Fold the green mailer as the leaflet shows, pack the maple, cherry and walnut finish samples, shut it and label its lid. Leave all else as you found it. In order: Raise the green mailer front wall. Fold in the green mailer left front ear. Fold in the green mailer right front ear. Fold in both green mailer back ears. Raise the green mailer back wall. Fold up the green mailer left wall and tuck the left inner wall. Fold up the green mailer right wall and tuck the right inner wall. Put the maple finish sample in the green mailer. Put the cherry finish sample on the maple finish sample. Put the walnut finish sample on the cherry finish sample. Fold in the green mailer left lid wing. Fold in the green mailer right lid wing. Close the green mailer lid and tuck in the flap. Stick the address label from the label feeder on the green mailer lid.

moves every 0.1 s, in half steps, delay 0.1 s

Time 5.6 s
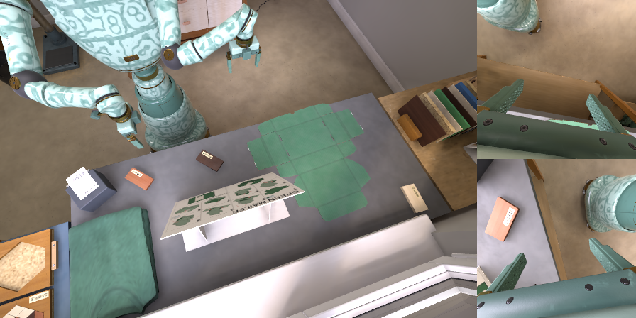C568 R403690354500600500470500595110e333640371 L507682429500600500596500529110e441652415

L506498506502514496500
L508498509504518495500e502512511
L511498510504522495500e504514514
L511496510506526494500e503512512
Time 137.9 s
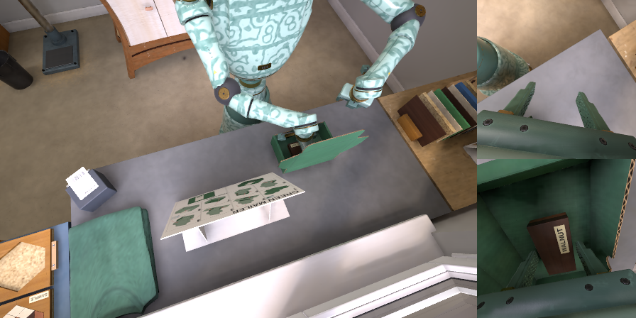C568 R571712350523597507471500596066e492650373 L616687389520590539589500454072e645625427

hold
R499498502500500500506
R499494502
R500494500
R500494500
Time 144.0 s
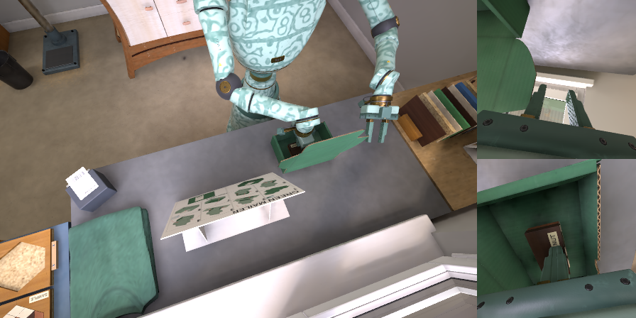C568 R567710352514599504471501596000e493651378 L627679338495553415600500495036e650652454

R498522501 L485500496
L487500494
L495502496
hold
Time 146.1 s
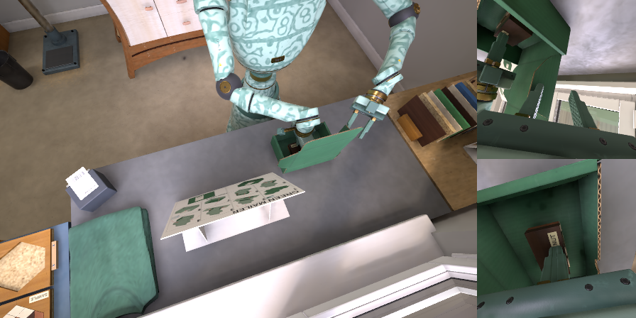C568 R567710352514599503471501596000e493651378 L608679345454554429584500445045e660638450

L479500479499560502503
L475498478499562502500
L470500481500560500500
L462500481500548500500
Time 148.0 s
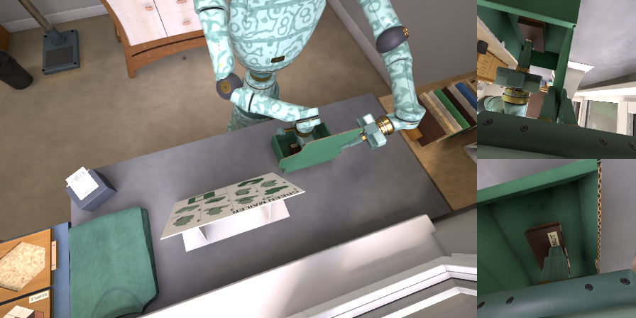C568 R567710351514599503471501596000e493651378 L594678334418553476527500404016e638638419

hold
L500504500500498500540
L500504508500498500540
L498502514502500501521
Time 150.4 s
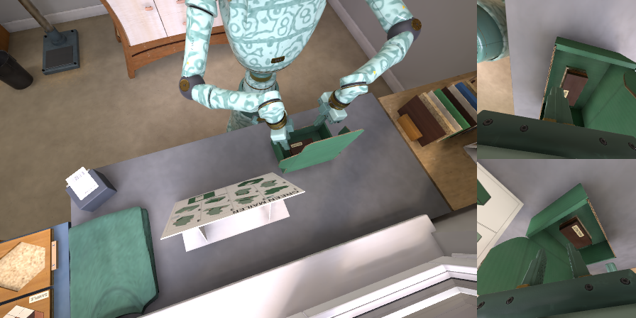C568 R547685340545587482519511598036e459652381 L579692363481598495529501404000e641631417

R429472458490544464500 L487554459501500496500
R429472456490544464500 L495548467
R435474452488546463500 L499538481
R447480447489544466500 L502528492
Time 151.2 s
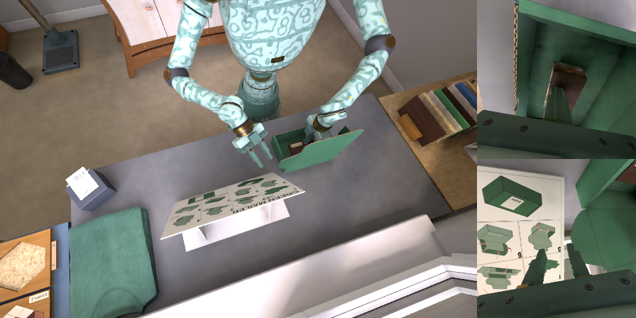C568 R526678318555557439574500567036e445661398 L574709353487599496529500404000e625638411

R516508475 L500520500
L500524500
hold
hold
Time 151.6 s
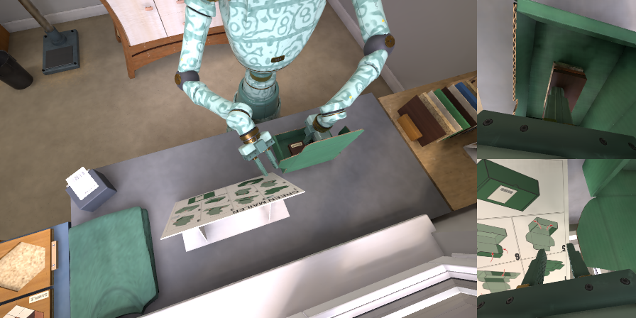C568 R531679310551553432580500560036e453663397 L574709353487599496529500404000e625638411

hold
L501524502
hold
R501502496
R502502494
hold
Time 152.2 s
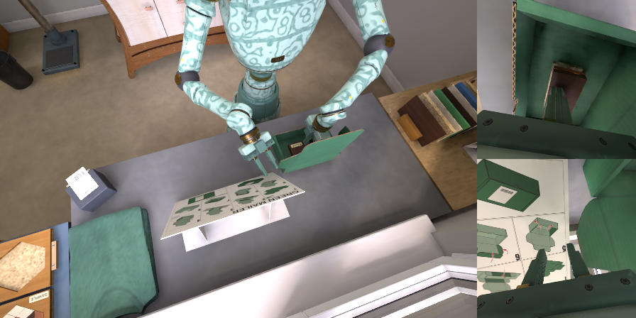C568 R531680310551553432580500560036e453664397 L574709353487599495529499404000e625638411

hold
R502502499
R506502500 L501524502
R512502501
R516500501
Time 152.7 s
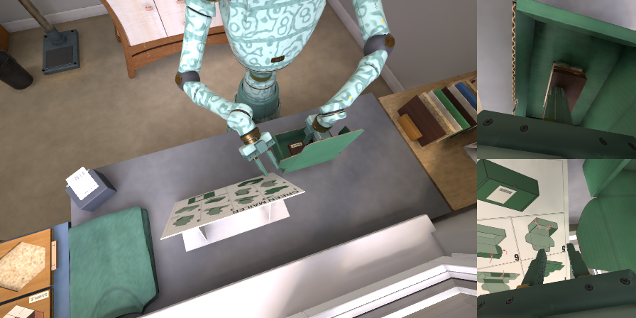C568 R531680310551553432580500560036e453664397 L574709353487599495529499404000e625638411

R515500500
R509502498
hold
R502502499
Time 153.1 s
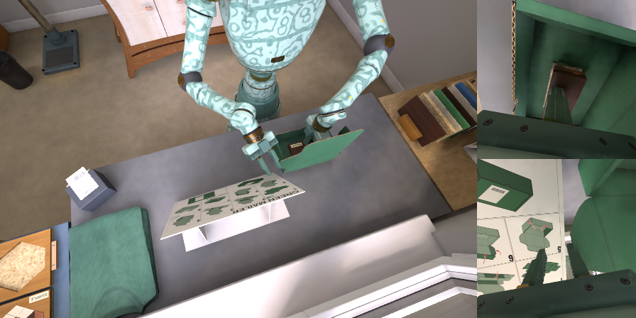C568 R534680310551552432580500560036e455664397 L574709353487599495529499404000e625638411

hold
hold
R501502511
R500502523502502501500
R502502530502508501500
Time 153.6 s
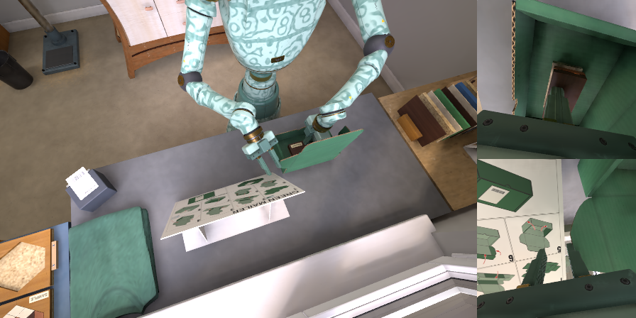C568 R533680311551552432580500560035e455665398 L574709353487599495529499404000e625638411

R505502533500510500500
R512502539500510500500
R519502541501510498500
R530504540501502498500
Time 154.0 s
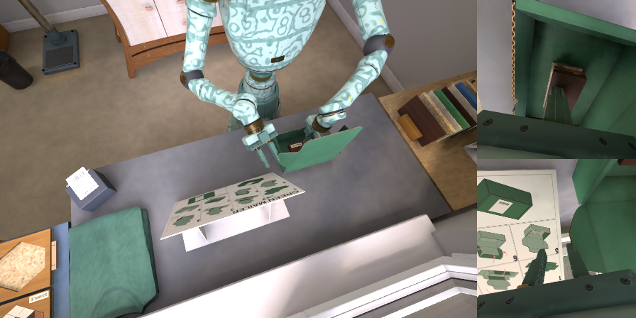C568 R533680319545553428584501554035e456669405 L574709353487599495529499404000e625638411

R535504535502488501500
R531502522501470502500
R523498507499454502505
R517496499500442500500
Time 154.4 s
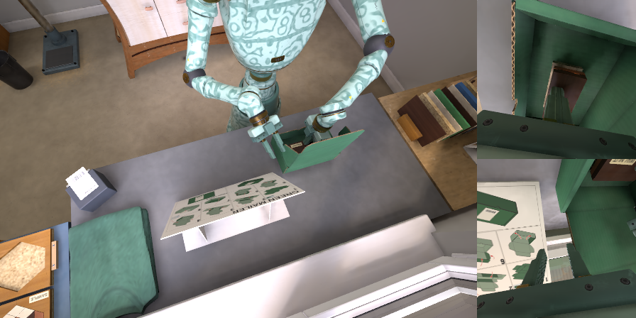C568 R539680327552553433579500561036e456670406 L574709353487599495529499404000e625639411

R516496496502438499508e437424425
R515496492502438499500e463426427
R519498487500438500505e493438431
R521498485500438500500e526458439
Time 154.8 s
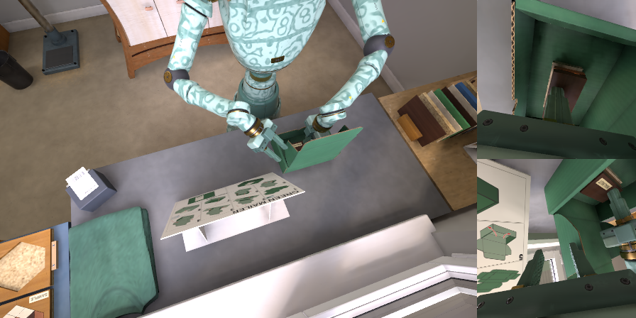C568 R542679327573553458550500587045e444655391 L574709353487599495529499404000e625639411

R524498488500438500503e556476445
R531498494500438500500
R536498498500440500500
R543498502500452500500
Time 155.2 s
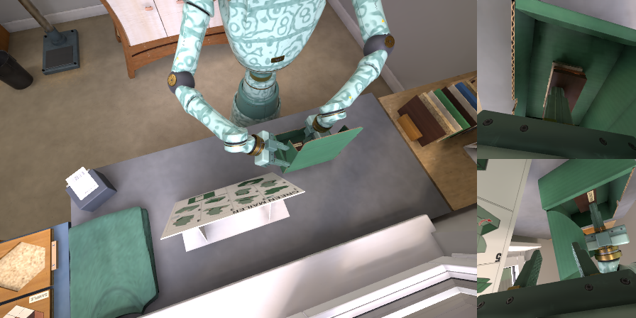C568 R547679324585553501499500600053e454648379 L574709353487599495529499404000e625638411

R546500505500466500497
R548502501499482502500
R543502494501496502482
R533502495
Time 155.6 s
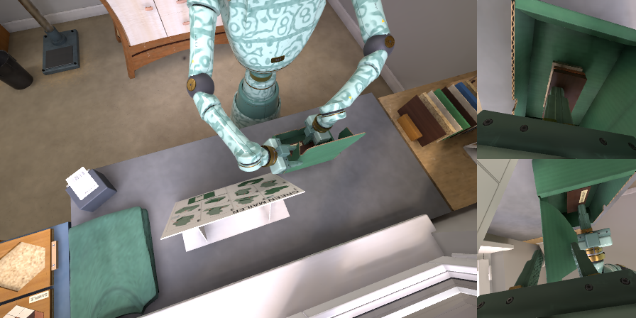C568 R556679325582552524471501596050e472643372 L574709352487599495529499404000e625638411

R521502500500500500468
hold
hold
hold
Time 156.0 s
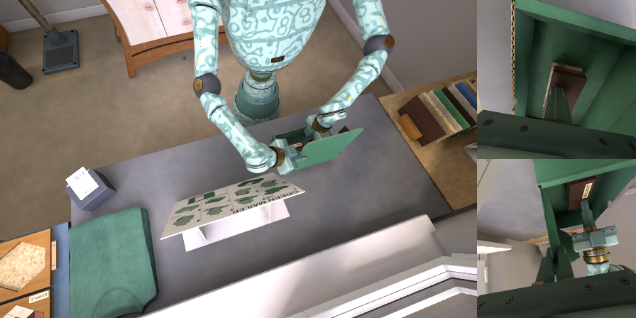C568 R560679325581553525470500595007e476643371 L574709352487599495529499404000e625638411

hold
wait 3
L503496505
L503466505
L502432501
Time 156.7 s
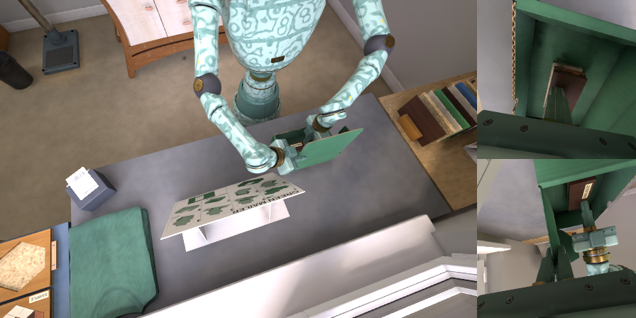C568 R561679325581553525470500595007e476643371 L574709353487599496529500404000e625638411

L502412501499502502514
L502402499498502506500
L506394495499500510500
L508384494498500514500
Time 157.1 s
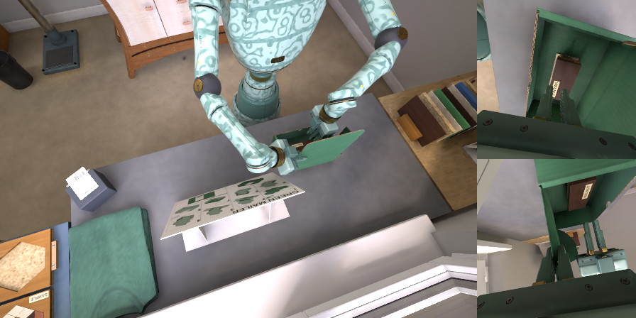C568 R561679325581553525471500596007e476643371 L575691353485599495529499404014e631630410

L509374492497500518500
L509372492494500519500
L509374490494500519500
L513378479496502522500
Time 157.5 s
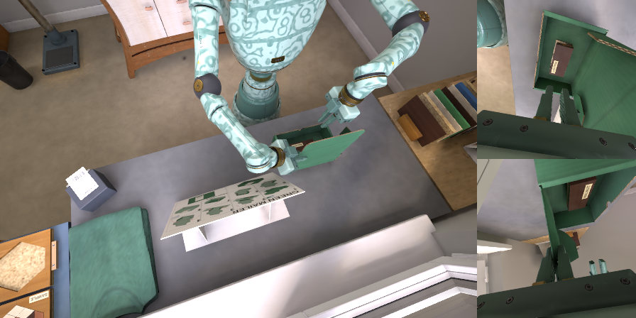C568 R561679325581553525471500596007e476643371 L577665351473596491529499404014e639618410

L514388460496502522500
L518426426494500519500
L522466396496500515500
L523496394496500513500
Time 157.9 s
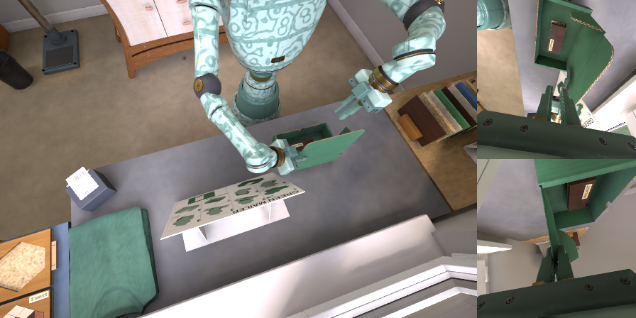C568 R561679325581553525471500596007e476643371 L580642341459590488529500404014e639609408

L518516411497500512500
L511534449496498505500
L504544485
L502532499
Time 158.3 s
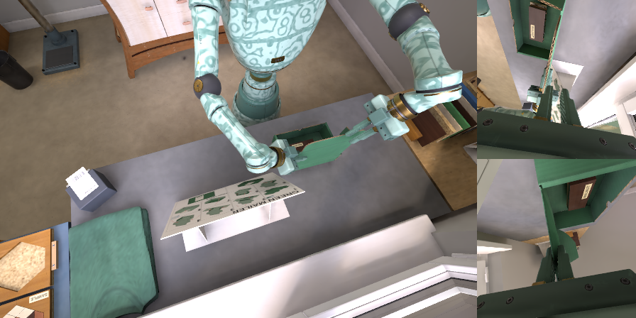C568 R561679325581553525471500596007e476643371 L584645323452587487528501404014e625609400

hold
L500502500
hold
hold
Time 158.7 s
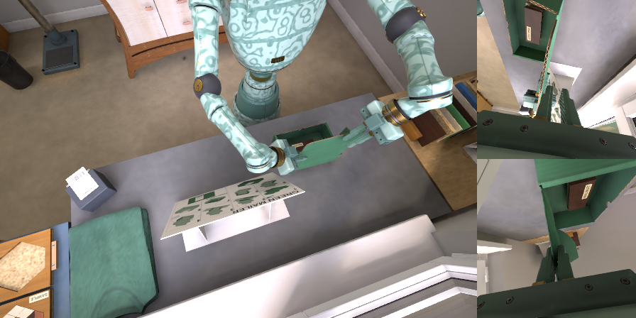C568 R561679325581553525471500596007e476643371 L584649323452587486529500404014e625611401

hold
L499498502
L499498504
hold
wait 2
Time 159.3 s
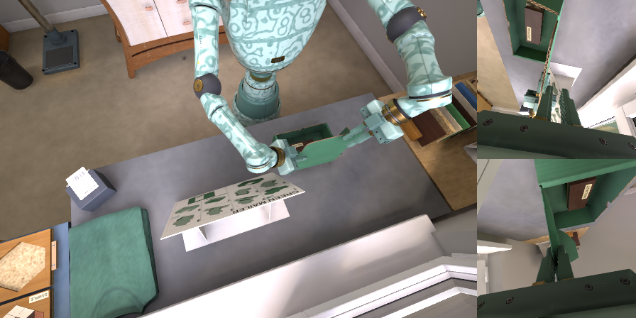C568 R561679325581553525471500596007e476643371 L584649323452587485529500404014e626611401

L497506512500502500500
L493512523500504500500
L493514531
L490516535500502500509
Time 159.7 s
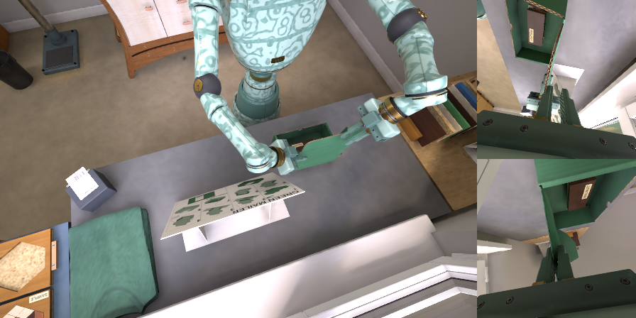C568 R561679325581553525471500596007e476643371 L583650326452587486527499404014e628613403

L490528535
L491542531502502501527
L493550523e516524515
L495548517502500501508
